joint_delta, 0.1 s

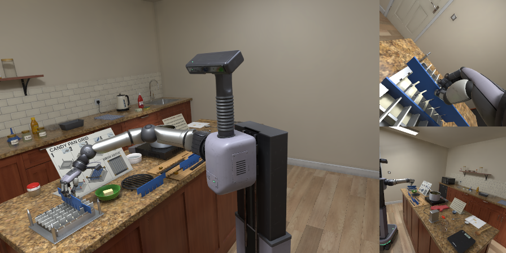R joints 103 56 63 56 -43 -42 -48, 641 -351 116, 16 5 -99, 86 48 17, 0, tips 13 34 103, 20 44 104, 5 43 105, -8 36 47. Torso joints 827. Base. Camera 552 812 657, -38 -89 -26, -91 41 -8

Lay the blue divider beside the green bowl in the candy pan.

R502511494524492525507500t504527485i497488493m498484489r500499501
